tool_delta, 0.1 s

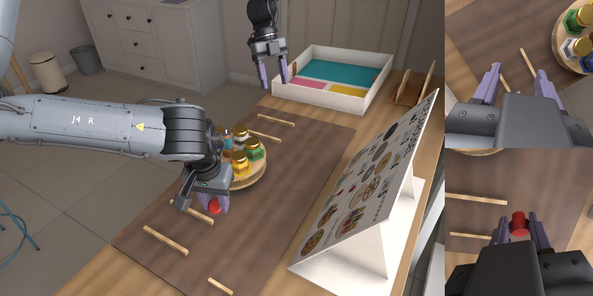R -70 532 480, 6 99 15, 96 -1 -28, 32. L 110 450 871, 12 91 -41, -96 0 -29, 56. Base. Camera 1402, -6 62 79, 99 10 0

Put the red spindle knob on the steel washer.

R523496494505484453487 L500500500500500500500 B500500500
